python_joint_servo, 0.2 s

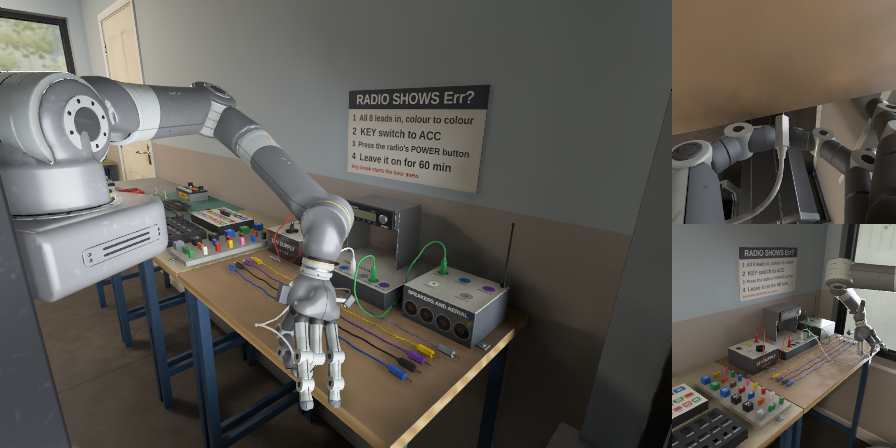R joints -12 84 -59 125 -84 -70 -133, 232 -255 875, -38 9 -92, -60 -79 17, 7, tips 0 -19 157, 30 96 176, 0 12 160, -30 107 171. Torso joints 919. Base. Camera -263 -508 1323, 90 32 -29, 34 -94 1
arm.servo_j([-0.210, 1.471, -1.036, 2.177, -1.459, -1.226, -2.321])
arm.gripper.move(0.007)
arm.move_thumb(0.000, -0.019, 0.157)
arm.move_index(0.030, 0.096, 0.176)
arm.move_middle(0.000, 0.012, 0.160)
arm.move_ring(-0.030, 0.107, 0.171)
torso.move(0.919)
base.move(0.000, 0.000, 0.000)

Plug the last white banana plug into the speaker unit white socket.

arm.servo_j([-0.273, 1.474, -1.051, 2.196, -1.445, -1.171, -2.313])
arm.gripper.move(0.000)
arm.move_thumb(0.000, -0.012, 0.154)
arm.move_index(0.030, 0.095, 0.176)
arm.move_middle(0.000, 0.001, 0.155)
arm.move_ring(-0.030, 0.108, 0.170)
